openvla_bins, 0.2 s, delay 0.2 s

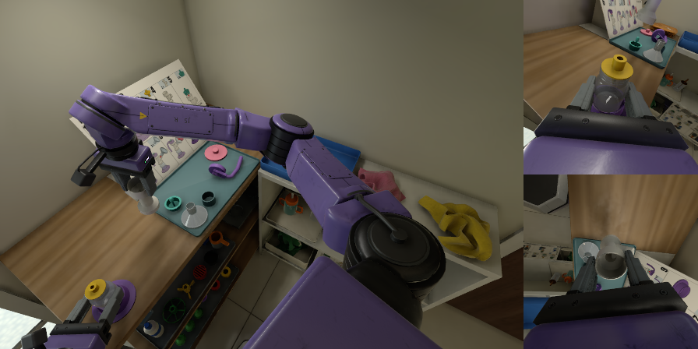R -290 28 568, -11 63 77, -98 -21 3, 50. L -362 279 553, -3 -50 86, 100 -2 2, 53. Base. Camera 1403, 0 -66 -75

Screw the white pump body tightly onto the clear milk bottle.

120 149 108 130 95 80 103 128 128 128 128 128 128 109 128 128 128
